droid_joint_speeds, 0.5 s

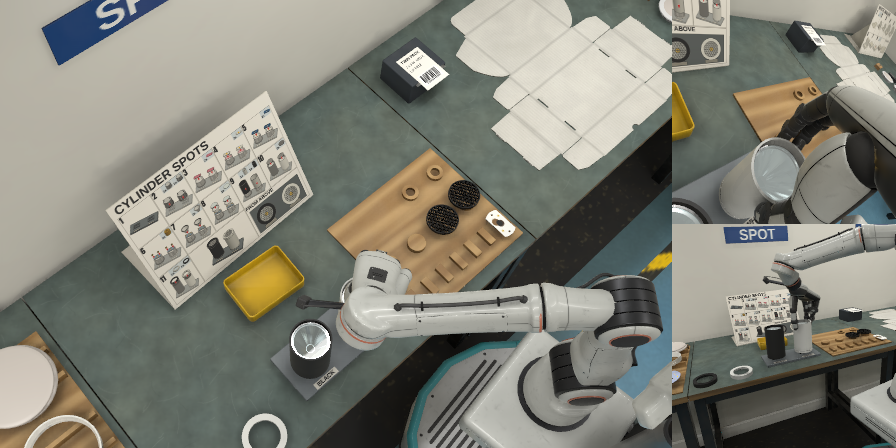R joints -41 2 100 -70 108 76, 486 192 147, 1 1 -100, 41 -91 0, 77, tips 22 17 177, 33 116 178, 9 115 178, -14 61 79, -31 59 72. Torso joints 323. Base. Camera 214 678 1566, 26 -36 -89, -76 -65 4

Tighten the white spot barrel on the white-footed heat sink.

[0.08, 0.31, -0.38, -0.19, 0.73, 0.19, 0.42, -0.005, -0.056, 0.008, 0.002, 0.028, 0.002, 0.000, 0.028, 0.004, 0.000, 0.000, 0.000, 0.000, 0.000, 0.000, 0.000, 0.000, 0.000, 0.000]
